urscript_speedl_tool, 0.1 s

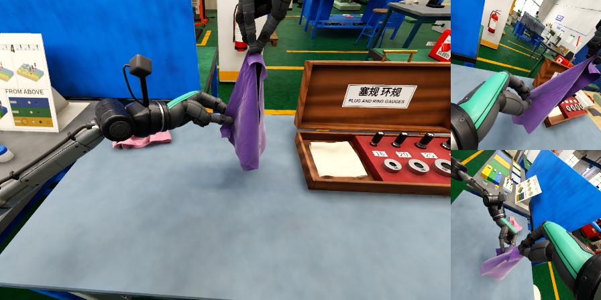R 49 100 353, -12 99 5, -91 -13 40, 0, tips 16 42 125, 24 47 125, 8 51 126, -10 43 56, -22 42 51. L 3 255 367, 92 39 -6, -6 0 -100, 0, tips 15 -40 123, 23 -54 125, 6 -55 124, -10 -41 61, -21 -40 55. Base. Head 4 36. Camera 443, -1 70 72, 100 1 0

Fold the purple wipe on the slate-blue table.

speedl(in_tool([0.000, 0.000, 0.000, 0.00, 0.00, 0.00]), a=5) # right
rq_move(254) # right
set_thumb([0.000, 0.000, 0.000]) # right
set_index([0.000, 0.000, 0.000]) # right
set_middle([0.000, 0.000, 0.000]) # right
set_ring([0.000, 0.000, 0.000]) # right
set_little([0.000, 0.000, 0.000]) # right
speedl(in_tool([-0.009, 0.000, 0.004, 0.00, 0.00, 0.00]), a=5) # left
rq_move(253) # left
set_thumb([0.000, 0.000, 0.000]) # left
set_index([0.000, 0.000, 0.000]) # left
set_middle([0.000, 0.000, 0.000]) # left
set_ring([0.000, 0.000, 0.000]) # left
set_little([0.000, 0.000, 0.000]) # left
set_base([0.000, 0.000, 0.00])
set_head([0.00, 0.00])
